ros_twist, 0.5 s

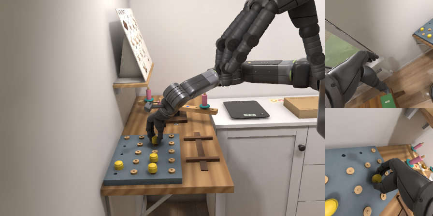R 604 -268 49, 5 4 -100, 64 -77 0, 23, tips 15 27 124, 24 65 125, 6 64 126, -10 40 62, -21 40 56. L 366 330 442, 0 0 -100, -100 0 0, 96, tips 15 12 123, 21 -106 124, 4 -106 125, -13 -107 122, -28 -104 102. Base. Camera 472 685 526, 10 -93 -34, -100 -8 -5

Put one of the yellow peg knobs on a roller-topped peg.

right_twist: {linear: {x: -0.061, y: -0.126, z: 0.101}, angular: {x: 0.00, y: 0.00, z: -0.07}}
right_gripper: {position: 0.008}
right_thumb: {thumb_x: 0.000, thumb_y: 0.001, thumb_z: -0.002}
right_index: {index_x: 0.000, index_y: 0.000, index_z: 0.000}
right_middle: {middle_x: 0.000, middle_y: 0.000, middle_z: 0.000}
right_ring: {ring_x: 0.000, ring_y: 0.001, ring_z: -0.006}
right_little: {little_x: -0.001, little_y: 0.002, little_z: -0.007}
left_twist: {linear: {x: 0.000, y: 0.000, z: 0.000}, angular: {x: 0.00, y: 0.00, z: 0.00}}
left_gripper: {position: 0.096}
left_thumb: {thumb_x: 0.000, thumb_y: 0.000, thumb_z: 0.000}
left_index: {index_x: 0.000, index_y: 0.000, index_z: 0.000}
left_middle: {middle_x: 0.000, middle_y: 0.000, middle_z: 0.000}
left_ring: {ring_x: 0.000, ring_y: 0.000, ring_z: 0.000}
left_little: {little_x: 0.000, little_y: 0.000, little_z: 0.000}
cmd_vel: {linear: {x: 0.000, y: 0.000}, angular: {z: 0.000}}
